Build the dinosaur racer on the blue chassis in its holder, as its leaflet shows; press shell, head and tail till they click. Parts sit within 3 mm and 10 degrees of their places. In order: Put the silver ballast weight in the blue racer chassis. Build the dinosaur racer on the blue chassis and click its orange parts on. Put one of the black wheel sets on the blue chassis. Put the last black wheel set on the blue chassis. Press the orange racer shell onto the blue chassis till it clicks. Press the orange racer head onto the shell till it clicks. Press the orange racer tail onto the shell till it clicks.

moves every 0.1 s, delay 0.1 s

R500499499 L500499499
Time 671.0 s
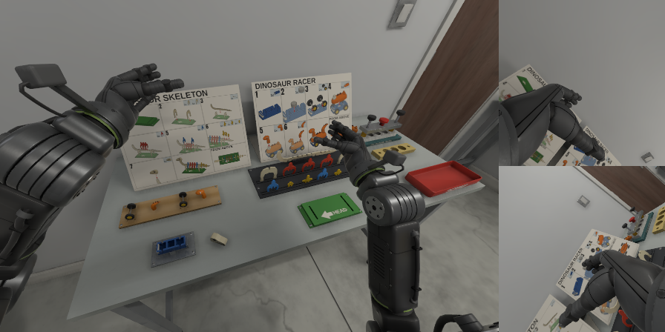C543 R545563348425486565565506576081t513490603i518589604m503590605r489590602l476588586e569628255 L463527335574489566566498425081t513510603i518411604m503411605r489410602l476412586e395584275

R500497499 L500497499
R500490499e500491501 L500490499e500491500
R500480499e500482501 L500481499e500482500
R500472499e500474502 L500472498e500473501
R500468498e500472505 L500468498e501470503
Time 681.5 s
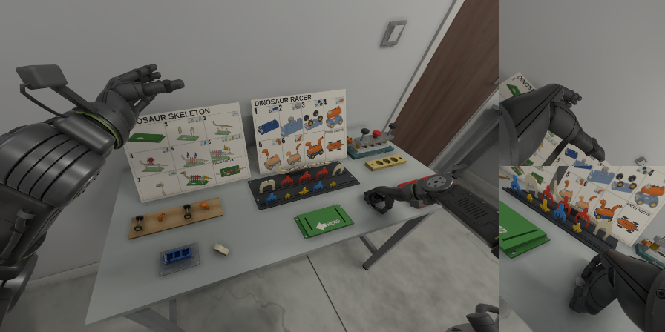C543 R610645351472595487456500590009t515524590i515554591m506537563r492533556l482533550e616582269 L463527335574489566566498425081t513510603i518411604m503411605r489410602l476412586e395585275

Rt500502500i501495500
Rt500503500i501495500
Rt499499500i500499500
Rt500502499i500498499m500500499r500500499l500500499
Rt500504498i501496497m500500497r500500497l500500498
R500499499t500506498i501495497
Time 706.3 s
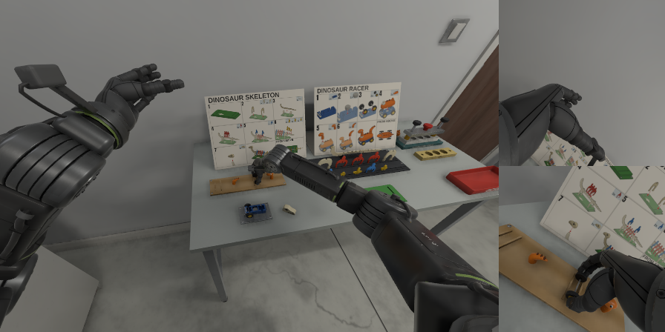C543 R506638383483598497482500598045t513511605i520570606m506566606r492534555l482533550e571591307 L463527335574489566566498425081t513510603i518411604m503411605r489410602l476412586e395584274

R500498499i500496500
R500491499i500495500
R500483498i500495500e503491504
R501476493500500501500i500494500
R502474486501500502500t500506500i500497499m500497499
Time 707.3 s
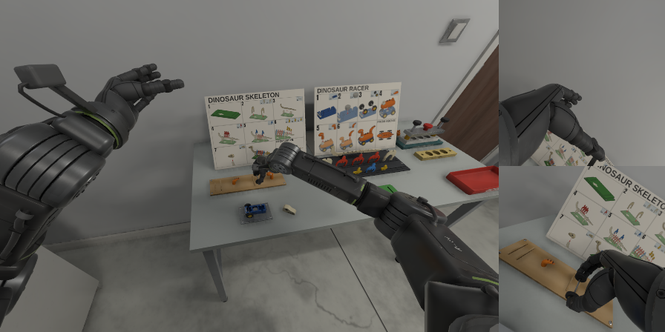C543 R507626371476597501483494598040t513511605i520564605m506564605r492534553l482533548e583589302 L463527335575489566566498425081t513510603i518411604m503411605r489410602l476412586e395584274

R507508446504499512500r500500498l500500498e536508465
R505511456503499509500
R503513467501499506500r500500498l500500498
R502511481
R501506491r500500498l500501498
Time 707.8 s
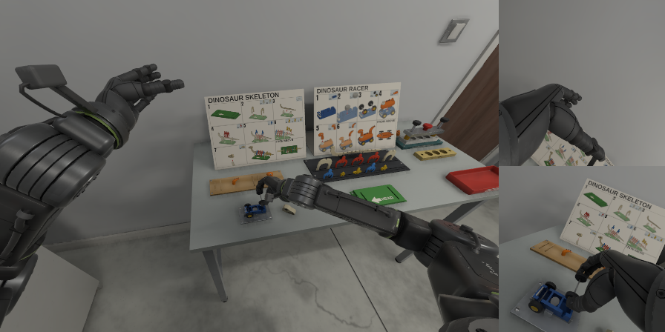C543 R509629351461592507484486598040t513511605i520564605m505564605r492533550l482533546e597593288 L463527335575489566566498425081t513510603i518411604m503411605r489410602l476412586e395585275

hold
hold
Rr500501499l500501499
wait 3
Rt500515498m500493499r500501499
hold
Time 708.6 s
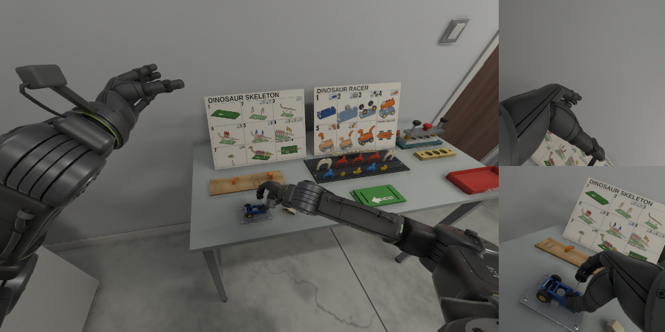C543 R510630348460591506483486598040t513511605i520564605m505564605r492534548l482535543e598594287 L463527335574489566566498425081t513510603i518411604m503411605r489410602l476412586e395585275

hold
R500503494501501500500
R501507491r499501500
R501511491
R501511495
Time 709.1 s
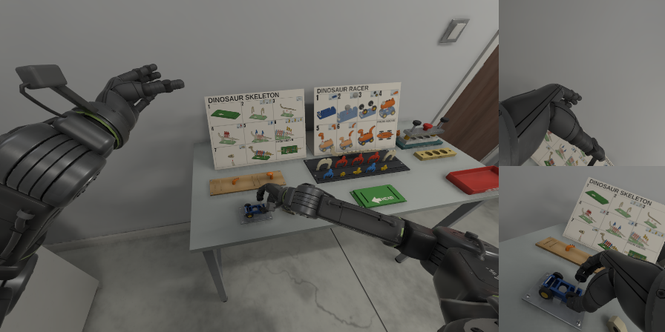C543 R510632347460591507484486598040t512511605i520564605m505564605r492535547l482535543e599595286 L463527335574489566566498425081t513510603i518411604m503411605r489410602l476412586e395585274

R500509498
R500507499
R499504500
R499502501499500500500
R499500502495500499500
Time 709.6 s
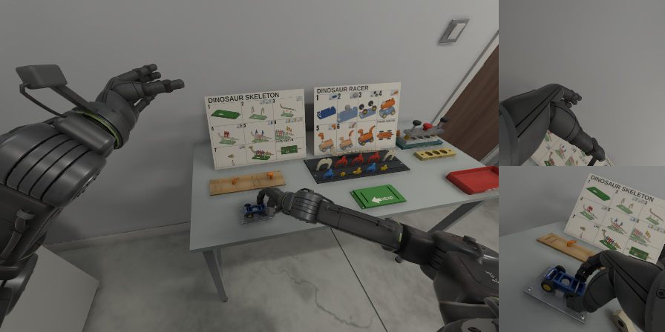C543 R510635346460591507484486598040t512511605i520564605m505564605r491536547l482535543e598596284 L463527335574489566566498425081t513510603i518411604m503411605r489410602l476412586e395585275

R500500502491500499500
R500502502490500498500
R500503501491500498500
R500504500494500499500
R500502499
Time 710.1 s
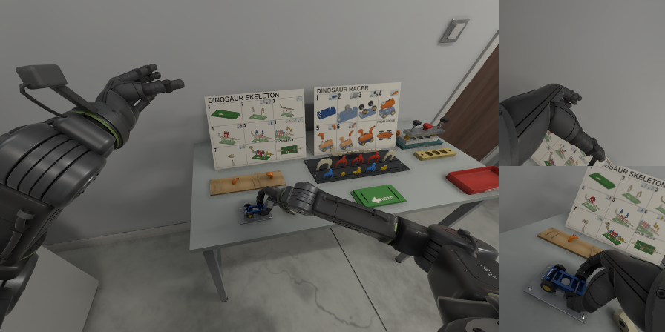C543 R510637347461592496484498599040t512511605i520564605m505564605r491536547l482535543e597595288 L463527335574489566566498425081t513510603i518411604m503411605r489410602l476412586e395585275

hold
hold
R500500499
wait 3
R500500499t501511498i500494499m500495498
Rt500504500i500498500m500498500
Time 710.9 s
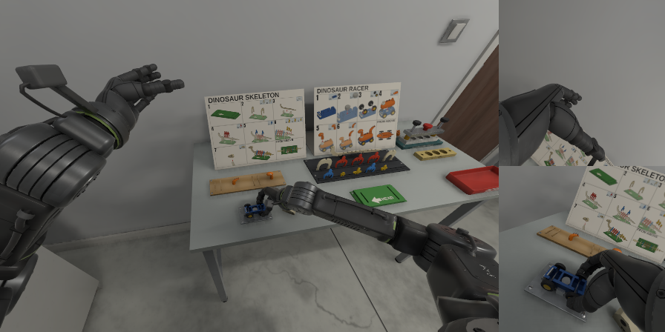C543 R510637347461592495484499599040t512511605i520564605m505564605r491536547l482535543e596595288 L463527335574489566566498425081t513510603i518411604m503411605r489410602l476412586e395585275

Rt500499500i500501500m500501500
R500500499t500499500i500502500m500501500
Rt500499500i500502500m500502500
R500498499t500498500i500502500m500503500
R502489499t500495500i500507500m500507500r500499501l500500501
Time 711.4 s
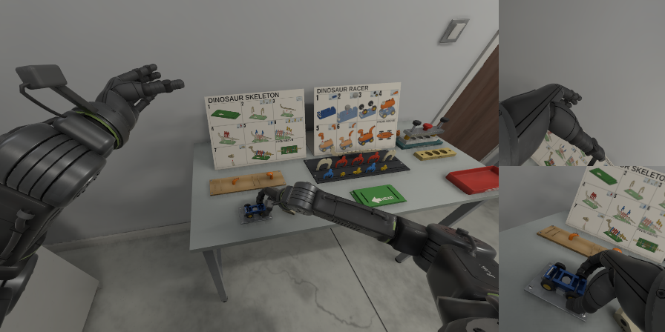C543 R510638347461592495484499599045t512509604i520566606m505566605r491536547l482535543e596595288 L463527335574489566566498425081t513510603i518411604m503411605r489410602l476412586e395585275

R505478499t500496500r500499504l501498502
R512468498501498499500t500498500r500499503l500499504
R519464495502495498500r500499506l500499503
R531461491505489496500t500501500
R541461487507485495500r500500504l500500501
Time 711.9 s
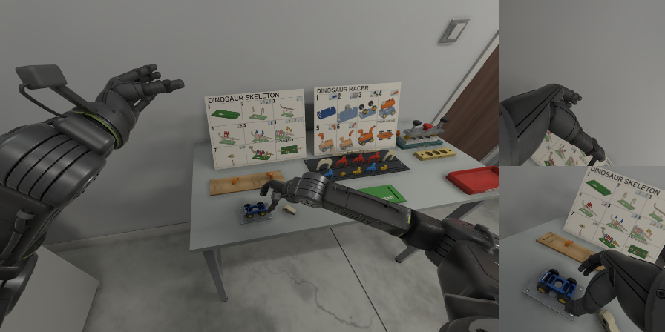C543 R514627346463593495481498598055t512505604i520573606m505573605r491534553l482533547e600590288 L463527335575489566566498425081t513510603i518411604m503411605r489410602l476412586e395585274

R548460485508482494500l501500501
R551463484508481494500l501500501
R550468485509480494500l500500501
R549474486509479494500l500500501
R547479486509479494500l500500501
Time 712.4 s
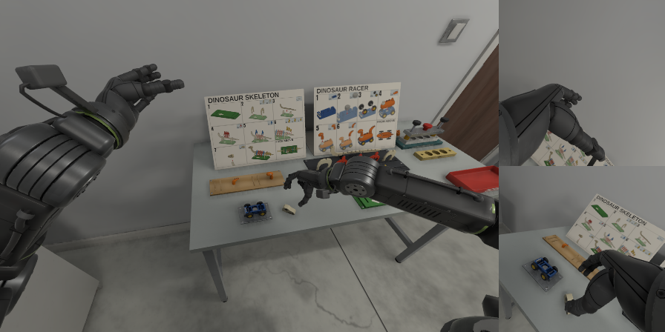C543 R535612340472596498455489589054t512506604i520573606m505573605r491534555l482533548e616571276 L463527335575489566566498425081t513510603i518411604m503411605r489410602l476412586e395585275

R547482487509479493500l500500501
R546484487509479493500l500500501
R546485487509479493500
R546485487509480494500
R546485487510480494500l501500501
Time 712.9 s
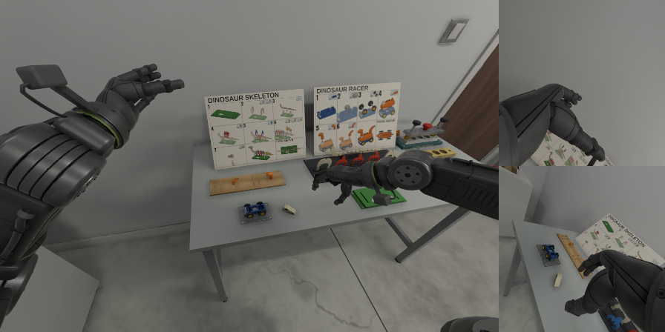C543 R555605335482598504429484569054t512506604i520573606m505573605r491534555l482533549e624553261 L463527335575489566566498425081t513510603i518411604m503411605r489410602l476412586e395585275

R547485487510480494500
R547484487510479494500e502487474
R547484487509479494500
R546485487509479493500
R542487487508481493500
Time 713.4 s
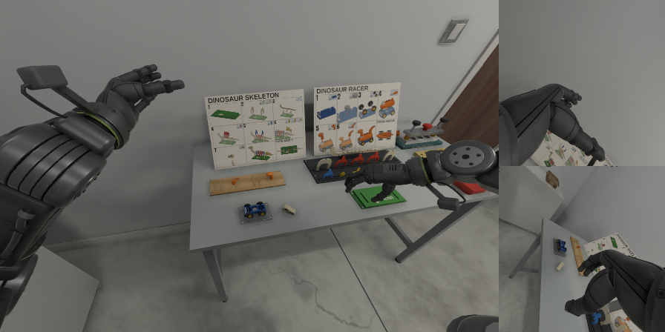C543 R575598330488598514411483542054t512506605i520573606m505573605r491534555l482533550e625544248 L463527335575489566566498425081t513510603i518411604m503411605r489410602l476412586e395585275

R537488489507484494500
R524492492505489496500
hold
hold
R500499499
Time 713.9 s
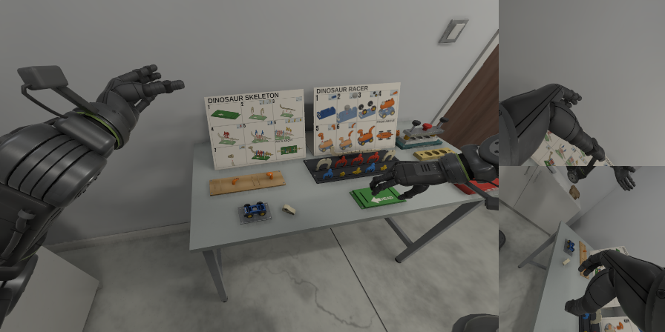C543 R587595327491597521404486523054t512506604i520573606m505573605r491534555l482533550e625542243 L463527335575489566566498425081t513510603i518411604m503411605r489410602l476412586e395585275

R500499499
hold
B500498501
B499494503
B498488505
B498483507
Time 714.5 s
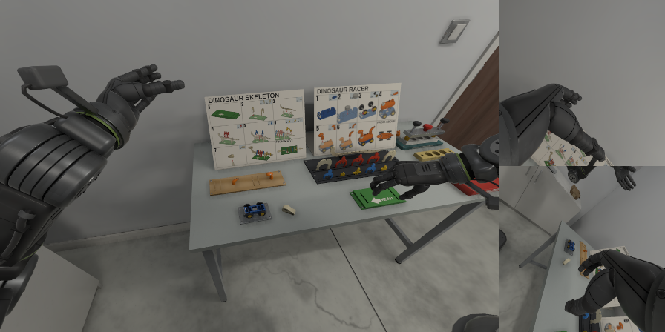C543 R588595327492598521404487523054t512506604i520573606m505573605r491534555l482533550e625542243 L463528335574489566566498425081t513510603i518411604m503411605r489410602l476412586e395585275

B498479509
B497475512
B496470514
B495465516
B495461517
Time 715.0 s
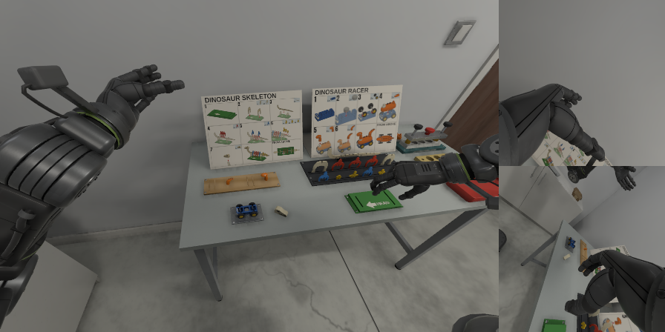C543 R587595327492598521404487523054t512506604i520573606m505573605r491534555l482533550e624542242 L463528335574489566566498425081t513510603i518411604m503411605r489410602l476412586e394585275

B495457519
B495453521
B494449523
B494445524
B493442525
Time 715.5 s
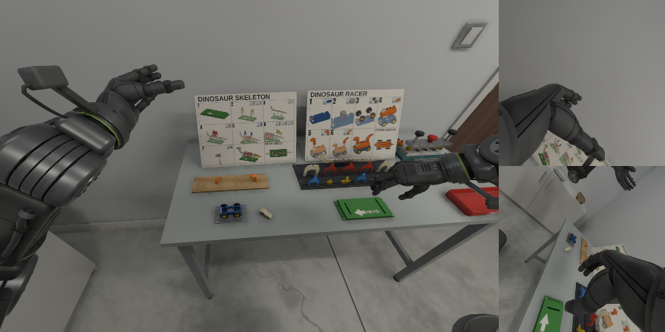C543 R587595327492598520404487523054t512506605i520573606m505573605r491534555l482533550e622542242 L463528335574489566566498425081t513510603i518411604m503411605r489410602l476412586e393585275

B493439527
B493437528
B493434529
B493432530
B493430532
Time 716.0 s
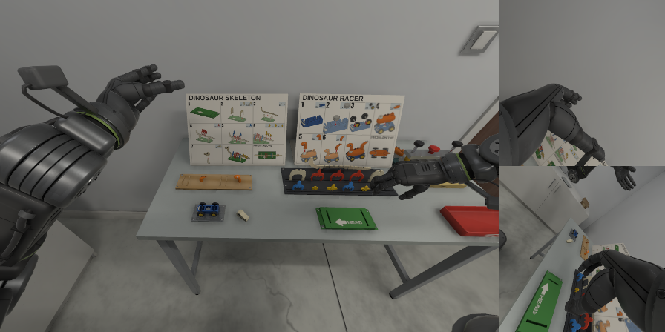C543 R587595327492597521404487523054t512506605i520573606m505573605r491534555l482533550e622542242 L463527335574489566566498425081t513510603i518411604m503411605r489410602l476412586e392585276

B493429532
B492428532
B492427532
B492426533
B492425533
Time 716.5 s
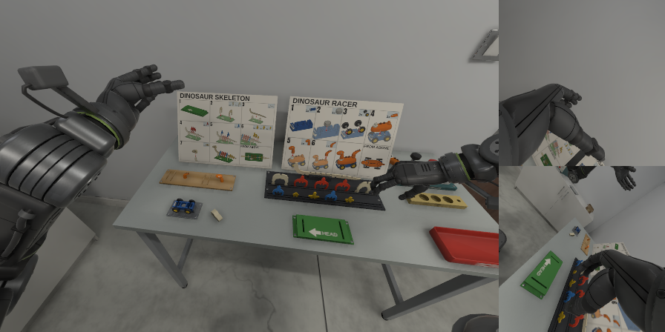C543 R587595327491597521404487523054t512506604i520573606m505573605r491534555l482533550e621542242 L463527335574489566566498425081t513510603i518411604m503411605r489410602l476412586e392585276

B492426533
B492426533
B492427533
B493428532
B493430531
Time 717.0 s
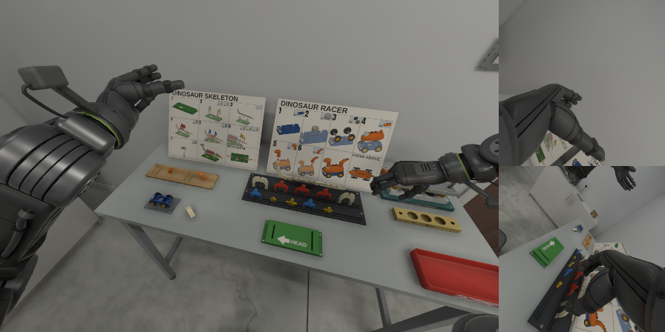C543 R587595327491597521404487523054t512506605i520573606m505573605r491534555l482533550e621542242 L463527335574489566566498425081t513510603i518411604m503411605r489410602l476412586e392585276

B493431530
B492433530
B493436529
B493439527
B494441526
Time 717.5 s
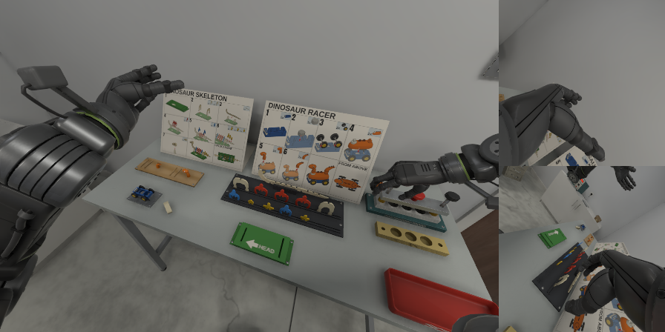C543 R587595327491597521404486523054t512506605i520573606m505573605r491534555l482533550e621542242 L463527335574489566566498425081t513510603i518411604m503411605r489410602l476412586e392585276

B494444525
B494448524
B494452521
B495455520
B495459518
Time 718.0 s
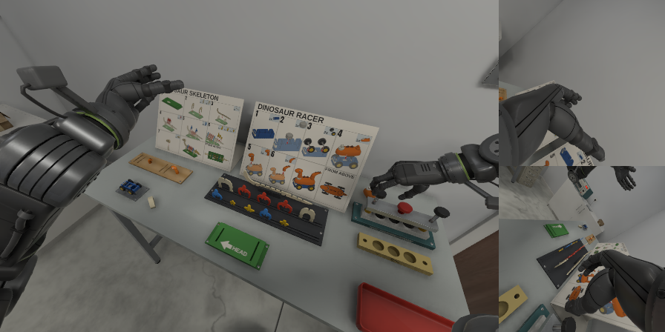C543 R587595327491597521404487523054t512506604i520573606m505573605r491534555l482533550e622542242 L463527335574489566566498425081t513510603i518411604m503411605r489410602l476412586e392585275

B495464516
B496468514
B497473512
B497477510
B498482508
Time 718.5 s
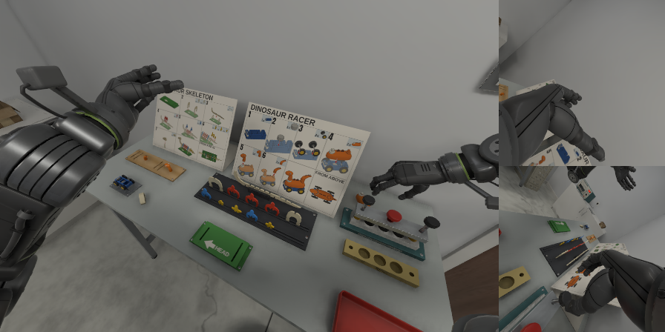C543 R587595327491597521404487523054t512506604i520573606m505573605r491534555l482533550e623542242 L463527335574489566566498425081t513510603i518411604m503411605r489410602l476412586e393585275

B498487506
B499492504
hold
hold
hold
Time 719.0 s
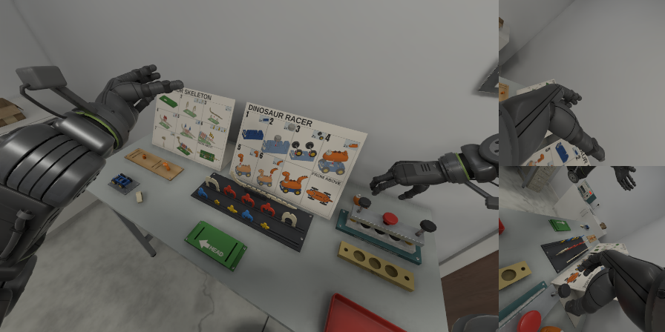C543 R587595327491597521404487523054t512506605i520573606m505573605r491534555l482533550e624542243 L463527335574489566566498425081t513510603i518411604m503411605r489410602l476412586e394585274

R506501507502499500500t500505500i500496500m500495500
R515504516504498499500
R525507527507497498500t500505500i500496500m500495500
R531510535509497498500i500499500m500498500
R533514539510497497500t501513498i500494499m500493498r500500498l500500499
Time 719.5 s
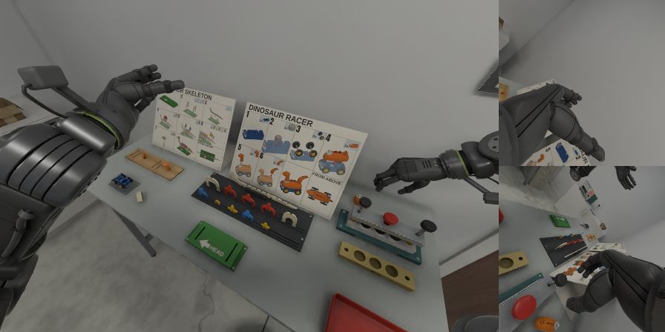C543 R593596333492596525403486520045t512511605i520569606m505568605r491534555l482533550e625545246 L463527335574489566566498425081t513510603i518411604m503411605r489410602l476412586e395585275

R531519540510496497500t500502500i500498500m500498500r500499500l500499500
R521525534506494496500t500498500m500501500
R511531526502492495500r500500501
R500536518498492493500
R494538512496492493500l500501500
